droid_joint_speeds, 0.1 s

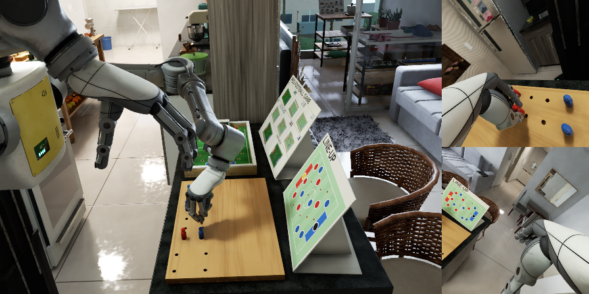R joints 11 117 16 113 106 -70 33, 520 -475 483, 0 0 -100, 100 0 0, 104, tips 9 -10 133, 25 112 135, 7 113 135, -11 113 131. L joints 83 28 -85 87 123 -61 -73, 551 -63 66, 0 0 -100, 70 72 0, 7, tips 17 -38 134, 26 -63 135, 6 -59 135, -11 -44 66. Torso joints 920. Base. Camera 642 -943 730, -2 89 -45, 100 0 -5

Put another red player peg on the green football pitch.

[0.00, -0.01, -0.02, 0.02, -0.02, 0.01, 0.02, 0.00, 0.000, 0.000, 0.000, 0.000, 0.000, 0.000, 0.000, 0.000, 0.000, 0.000, 0.000, 0.000, 0.16, 0.44, 0.00, 0.33, 0.23, -0.08, -0.06, 1.00, 0.000, 0.000, 0.000, 0.000, 0.000, 0.000, 0.000, 0.000, 0.000, 0.000, 0.000, 0.000, 0.010, 0.000, 0.000, 0.00]
